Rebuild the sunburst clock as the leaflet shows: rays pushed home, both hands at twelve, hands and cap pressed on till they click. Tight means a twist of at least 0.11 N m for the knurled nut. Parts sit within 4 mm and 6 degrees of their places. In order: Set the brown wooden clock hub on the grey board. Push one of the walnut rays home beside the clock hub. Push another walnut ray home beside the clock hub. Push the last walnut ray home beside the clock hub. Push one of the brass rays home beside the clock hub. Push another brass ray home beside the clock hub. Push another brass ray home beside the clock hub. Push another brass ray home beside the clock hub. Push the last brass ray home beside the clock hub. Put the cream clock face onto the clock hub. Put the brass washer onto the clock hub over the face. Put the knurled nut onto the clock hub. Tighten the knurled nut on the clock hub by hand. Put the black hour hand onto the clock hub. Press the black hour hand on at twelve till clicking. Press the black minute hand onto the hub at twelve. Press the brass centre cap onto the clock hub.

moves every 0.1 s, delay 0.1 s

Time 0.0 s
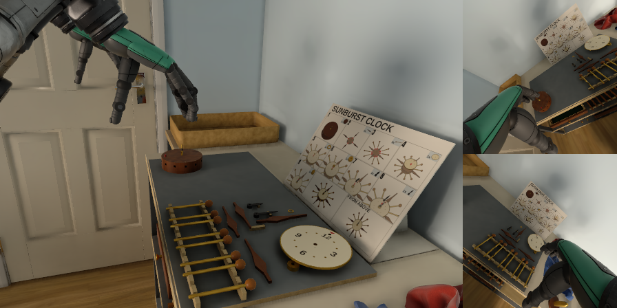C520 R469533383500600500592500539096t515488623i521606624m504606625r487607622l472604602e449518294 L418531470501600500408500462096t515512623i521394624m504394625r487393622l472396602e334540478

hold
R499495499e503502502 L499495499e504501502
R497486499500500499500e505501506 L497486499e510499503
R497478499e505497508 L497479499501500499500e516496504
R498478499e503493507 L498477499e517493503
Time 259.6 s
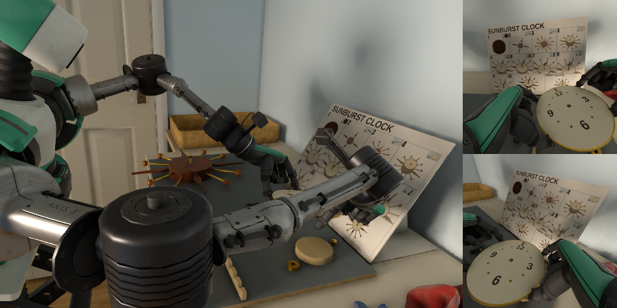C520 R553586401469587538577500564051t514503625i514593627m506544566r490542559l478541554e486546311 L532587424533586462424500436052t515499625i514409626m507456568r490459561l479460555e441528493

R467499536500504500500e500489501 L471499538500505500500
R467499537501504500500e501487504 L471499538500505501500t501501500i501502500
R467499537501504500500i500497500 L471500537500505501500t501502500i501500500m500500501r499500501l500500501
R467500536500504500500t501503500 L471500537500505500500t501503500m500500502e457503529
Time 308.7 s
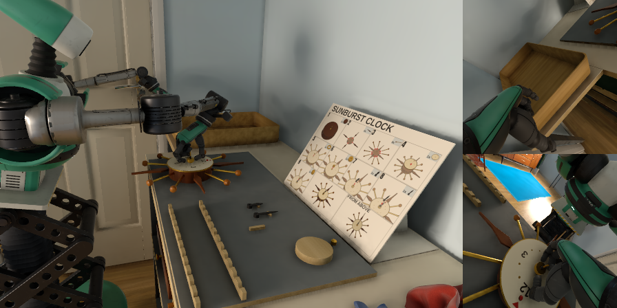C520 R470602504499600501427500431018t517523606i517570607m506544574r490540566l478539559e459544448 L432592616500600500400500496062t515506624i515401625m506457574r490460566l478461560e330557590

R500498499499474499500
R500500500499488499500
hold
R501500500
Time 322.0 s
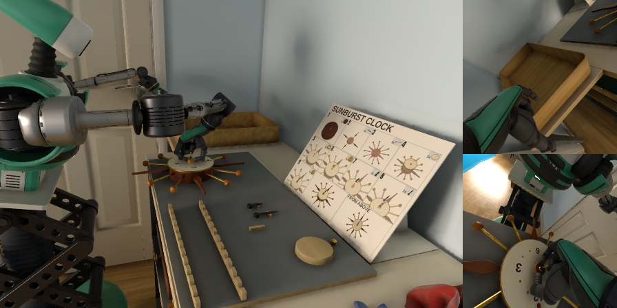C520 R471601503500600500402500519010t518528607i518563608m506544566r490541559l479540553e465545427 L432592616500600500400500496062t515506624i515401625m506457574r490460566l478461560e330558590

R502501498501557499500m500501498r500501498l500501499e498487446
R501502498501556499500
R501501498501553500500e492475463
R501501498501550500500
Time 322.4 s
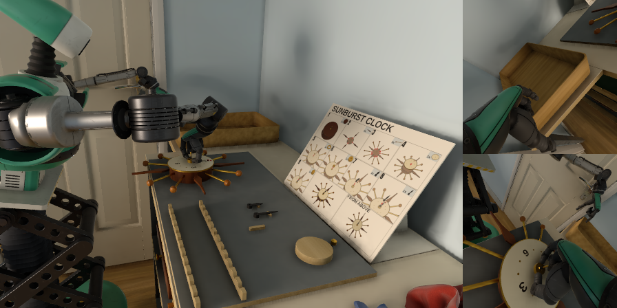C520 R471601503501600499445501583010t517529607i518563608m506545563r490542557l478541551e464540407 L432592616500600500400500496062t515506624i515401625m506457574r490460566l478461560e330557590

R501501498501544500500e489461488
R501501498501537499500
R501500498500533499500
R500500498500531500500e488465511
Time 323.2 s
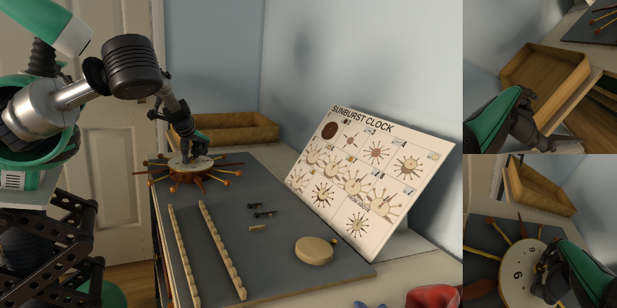C520 R472601503500600500546500589010t518529607i518564608m506545563r490542556l478541551e457518403 L432592616500600500400500496062t515506624i515401625m506457574r490460566l478461560e330557590

R500500498500549500500
R500500499500555500500
R499500499500556499500e501498550
R499500499499556499500
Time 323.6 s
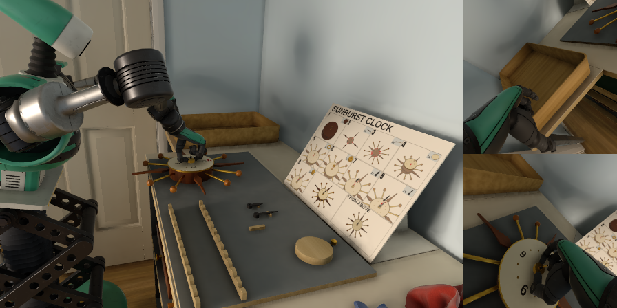C520 R472601502499600501590500543010t518529607i518563608m506545563r490542556l478541551e461523411 L432592616500600500400500496062t515506624i515401625m506457574r490460566l478461560e330558590

R499500499499556500500e495502552
R499500500500557500500
R500500500499557500500e492507545
R500499500499556501500i501490495m500500499r500501499l500501499
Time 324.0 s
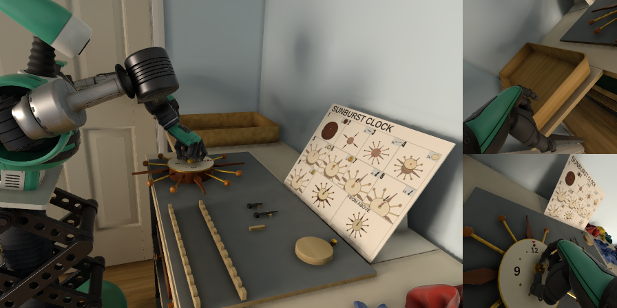C520 R471601502501600501590500457010t518529607i518563608m506545563r490542556l478541551e459525436 L432592616500600500400500496062t515506624i515401625m506457574r490460566l478461560e330557590

R499499500500556501500e493514533
R498500500500552500500e493513528
R498500500500547500500e492506521
R498500499499541501500e486492524
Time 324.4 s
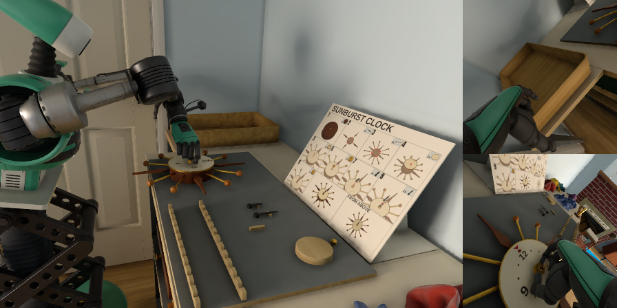C520 R471601502501600500537500407010t518529607i518563608m506545562r490543556l478542550e457529447 L432592616500600500400500496062t515506624i515401625m506457574r490460566l478461560e330557590

R498500499500536501500e473471528 Le500500500
R499499500500529501500e466466530
R500498500501518500500e476479521
hold
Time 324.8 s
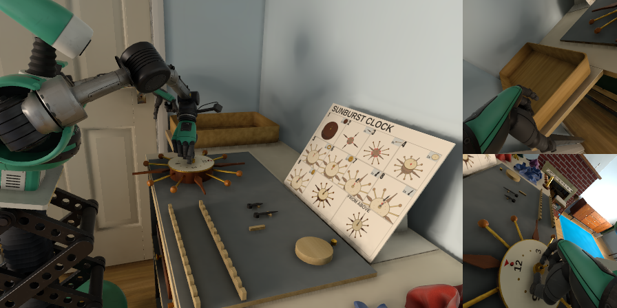C520 R471602502500600499495499400010t518529607i518563608m507545562r490543556l478542550e448521456 L432592616500600500400500496062t515506624i515401625m506457574r490460566l478461560e330557590

hold
hold
Rt499505498i502492496
Rt500502499i501497499
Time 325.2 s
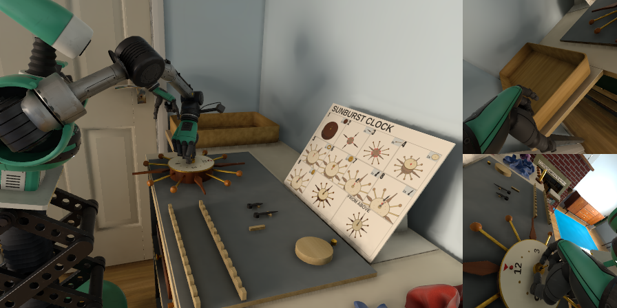C520 R471602502500600500489500401010t518529607i518563609m507545562r490543556l478542550e446519458 L432592616500600500400500496062t515506624i515401625m506457574r490460566l478461560e330557590

Rt500499500i500501500
Rt500498500
Rt499497500i499502500
Rt499497500i499503500
Rt499495499i499507499m500500502r500499501l500499501
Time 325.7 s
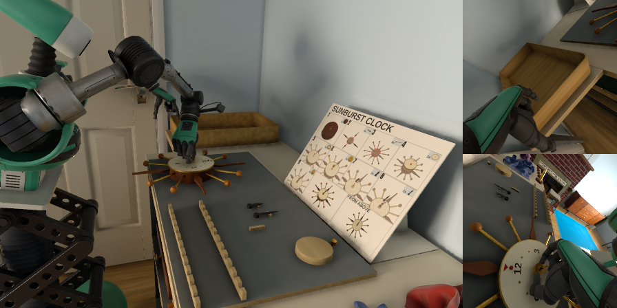C520 R471601502500600500489500401013t518526607i517564609m506545562r490543556l478542550e446519458 L432592616500600500400500496062t515506624i515401625m506457574r490460566l478461560e330557590

Rt499497499m500499506r500499502l501497503
Rt500499499i500503499m500498507r500498506l500499504
Rt500501500m500499507r500499504l501498504
R500500500500499500500m500500506l501499505
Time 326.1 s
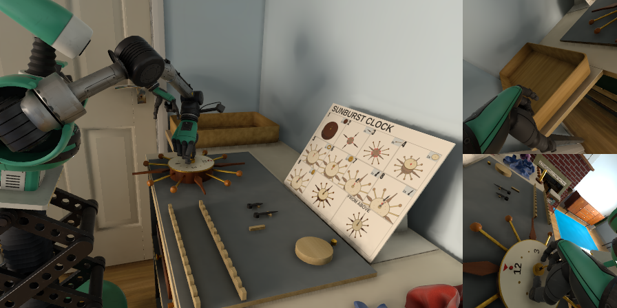C520 R471601502500600500489500401019t517523606i517571608m507544567r490541558l478540553e446519458 L432592616500600500400500496062t515506624i515401625m506457574r490460566l478461560e330557590

R500500500500490500500r500498503l501499504e503499494
R500500499500477500500m500500503r500498503l500500503e508499488
R500500498500462501500r500499503e516502478
R500500498500452501500r500500502l500500502e523508469
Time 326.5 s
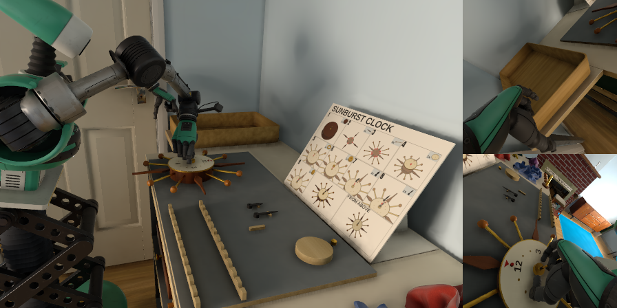C520 R471601502500600500503500400018t517524607i517570608m506543573r490539563l479539558e447519456 L432592616500600500400500496062t515506624i515401625m506457574r490460566l478461560e330557590

R501500499500447500500e520504468
R502499500501445499500r500501502
R501499500501445499500e509490467
R500500500500445500500e511494460
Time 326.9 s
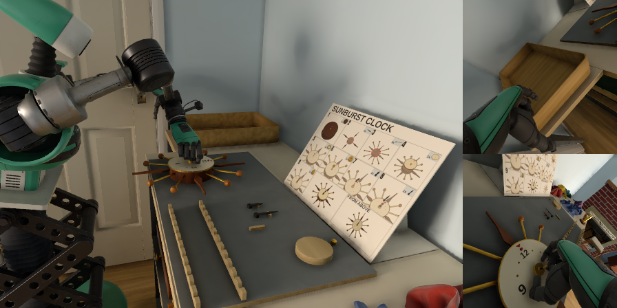C520 R471601502500600500568500427018t517524607i517570608m506543574r490539565l479539560e454519443 L432591616500600500400500496062t515506624i515401625m506457574r490460566l478461560e330557590

R501500500500445500500e515506454
R502499500500445500500
R502500499500445500500
R501500500500445500500
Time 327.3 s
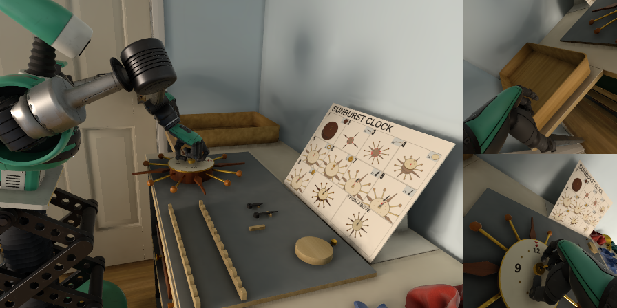C520 R472601502500600500600500497018t517524607i517570608m506543574r490540566l479539560e459519425 L432592616500600500400500496062t515506624i515401625m506457574r490460566l478461560e330557590

R501501500501445501500e501507451
R501501500501447501500
R502500500501452501500
R502501500500458501500e498505480
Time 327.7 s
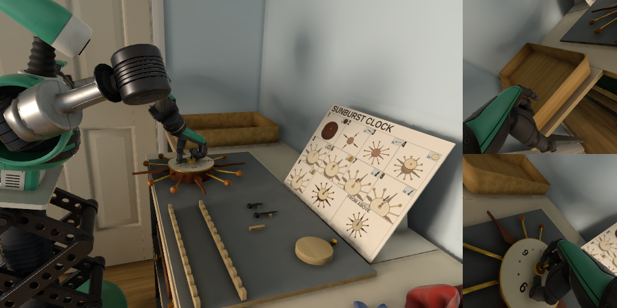C520 R472601502500600499574500568018t517524607i517570608m506543574r490540566l479539560e459521406 L432591616500600500400500496062t515506624i515401625m506457574r490460566l478461560e330557590

R502501500500462501500
R501500501501464501500
R501499502501464501500e508534490
R501500501501464501500e511551493
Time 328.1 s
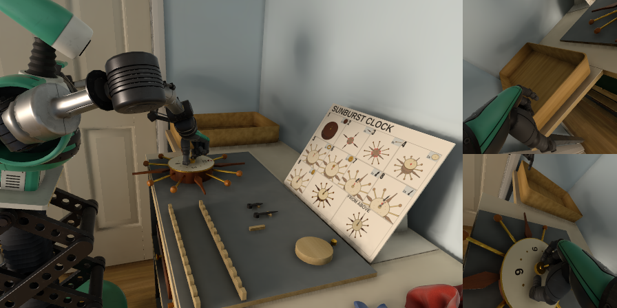C520 R472601502501600499526501597018t517524607i517570608m506543574r490540566l479539560e459525400 L432592616500600500400500496062t515506624i515401625m506457574r490460566l478461560e330557590

R500502500500459501500e510556500
R500502500500453501500
R499500501500448501500
R498500501500446501500
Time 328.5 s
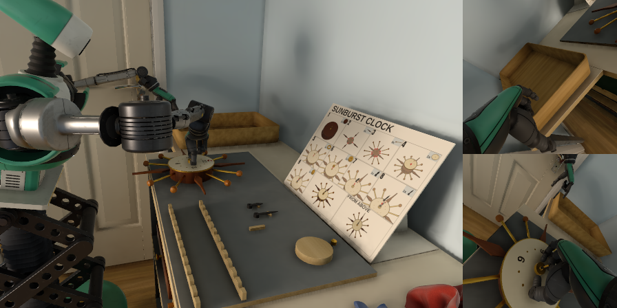C520 R472601503500600500461500592018t517524607i517570608m506543574r490540566l479539560e464547403 L432591616500600500400500496062t515506624i515401625m506457574r490460566l478461560e330557590

R498500501500445500500e505511547
R498500501500445500500
R499499501500452500500
R499499501499464500500
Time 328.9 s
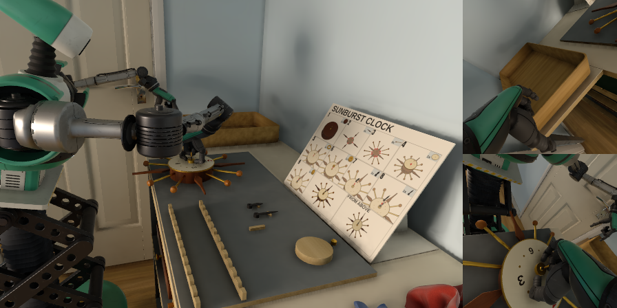C520 R471601503500600501408499540018t517524607i517570608m506543574r490540566l479539560e465551421 L432592616500600500400500496062t515506624i515401625m506457574r490460566l478461560e330557590

R499500500499479499500e498496523
R500500499499491499500
hold
R500499500
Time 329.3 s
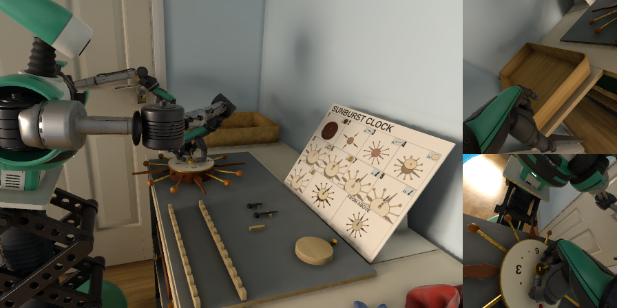C520 R471601503500600501401500515018t517524607i517570608m506543574r490540566l479539560e465550427 L432592616500600500400500496062t515506624i515401625m506457574r490460566l478461560e330557590

hold
hold
hold
Rt500505500i500495500
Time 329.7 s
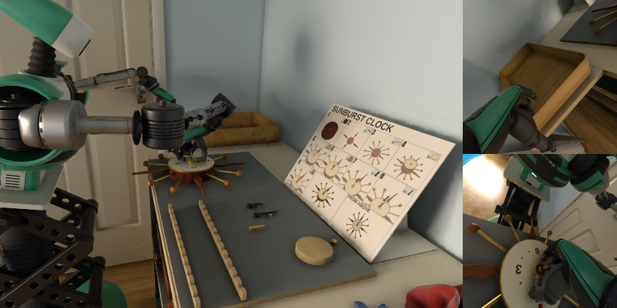C520 R471601503500600500401500515018t517524607i517570608m506543574r490540566l479539560e465550427 L432592616500600500400500496062t515506624i515401625m506457574r490460566l478461560e330557590

R500500499
Ri500495500
Rt500498500i501495500
R500500500i501495500
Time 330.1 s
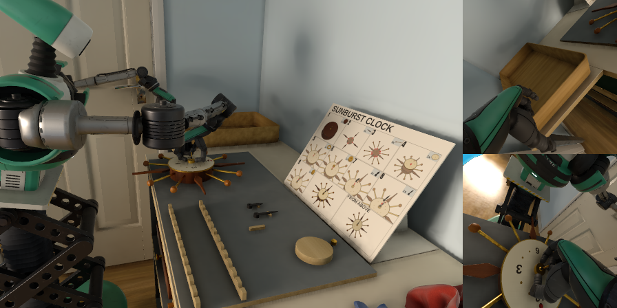C520 R471601503500600500401500515012t517527607i517565608m507543574r490540566l479539560e465550427 L432592616500600500400500496062t515506624i515401625m506457574r490460566l478461560e330557590

Ri501495500
Rt500501499i500498499
Rt501508497i501493496m500500498r500500498l500501498
Rt501514495i502489493m500500497r500500497l501500497
Rt502515494i503486491m500500497
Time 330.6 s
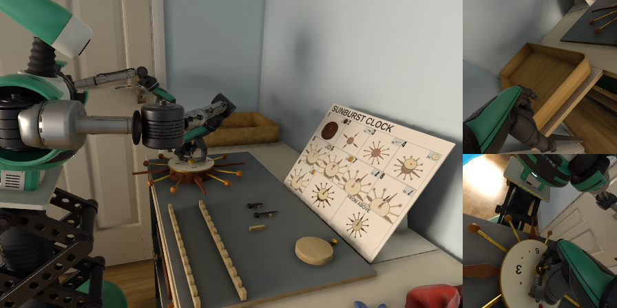C520 R471601503500600500401500515011t517526606i518562608m507543574r490540566l479539560e465550427 L432592616500600500400500496062t515506624i515401625m506457574r490460566l478461560e330557590

Rt501511496i503487493m500500497r500500497l501501497
Rt500508497i502489495m500500497r500500497l501500497
Rt499510496i501487494m500500497
Rt499511495i501486492m500500497r499500497l500500498
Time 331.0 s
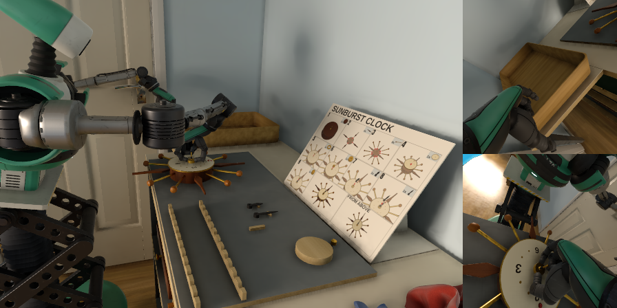C520 R471601503500600500401500515009t519529606i519563608m507543570r491540562l479540556e465550427 L432592616500600500400500496062t515506624i515401625m506457574r490460566l478461560e330557590

Rt500512494i503484491m500500497l500500498
Rt500511495i503485492m500500497r500501497l500500498
R499501499500504500500t500512494i502484491m500500497l500501498
R500501499500513500500t500514493i499483490r500501498
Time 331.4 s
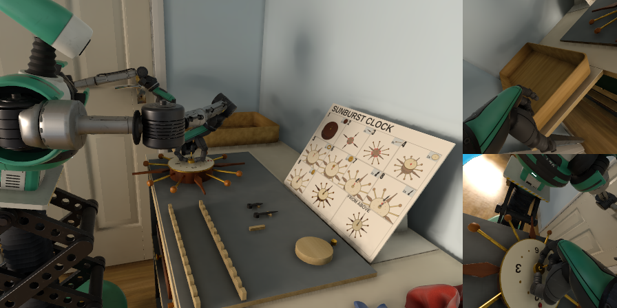C520 R471601503500600500401500515009t518529607i522562609m507543566r490540559l479539553e465550427 L432592616500600500400500496062t515506624i515401625m506457574r490460566l478461560e330557590

R500501500500526500500m500501498r499501499
R501501500500539500500r499501499l500501499e502498461
R501501500500549500500i503484490
R501501499500553499500e497491450
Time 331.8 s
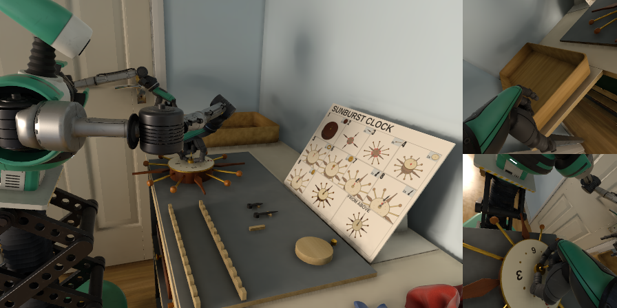C520 R472601503500600500416500554009t518529607i518563609m507544563r490541557l478541552e465550413 L432592616500600500400500496062t515506624i515401625m506457574r490460566l478461560e330557590

R502501499501553499500m500501499r500502499
R502501499501552500500e493480463
R501501499501550500500e492470472
R501500499501545500500
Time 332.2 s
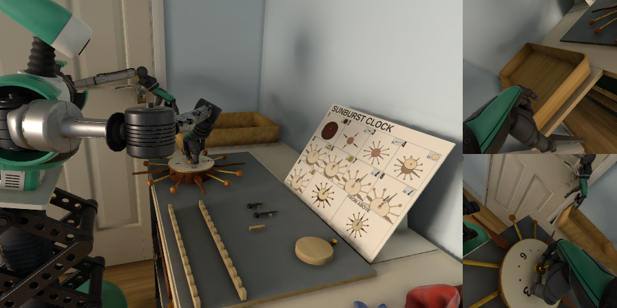C520 R472601503500600499465501594010t518529607i518563609m507545563r490543556l478541551e463545401 L432592616500600500400500496062t515506624i515401625m506457574r490460566l478461560e330557590

R501500499501541500500e493467492
R501500498500540500500e496480498
R500500498500541499500e500501500
R500500499500543499500e504515505
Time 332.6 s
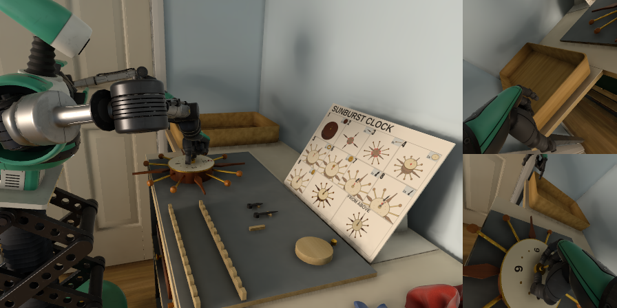C520 R472601503500600500524500597010t518529607i518563609m507545562r490543556l478541551e461533397 L432592616500600500400500496062t515506624i515401625m506457574r490460566l478461560e330557590

R501500499500547499500
R500500499500549499500
R500499499500543499500
R500499499500532500500e504498525
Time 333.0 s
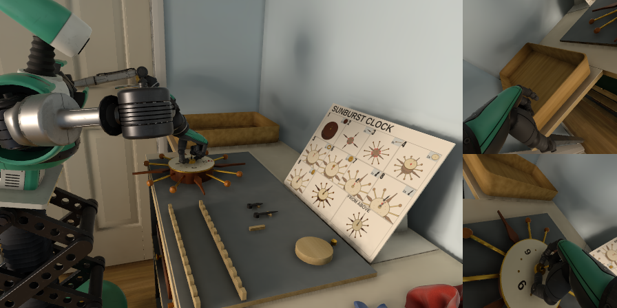C520 R472602502500600500577500564010t517529607i518563609m507545562r490543556l478541551e463537402 L432591616500600500400500496062t515506624i515401625m506457574r490460566l478461560e330557590

R500499499500518500500
hold
hold
hold
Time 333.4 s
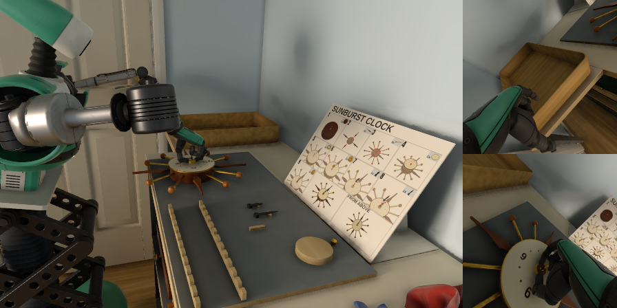C520 R472602502500600501592500538010t515529607i518563609m507545562r490543556l478541551e464537409 L432592616500600500400500496062t515506624i515401625m506457574r490460566l478461560e330557590

hold
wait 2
R500500500500505500500
R500500500500510500500
R500499500500516500500
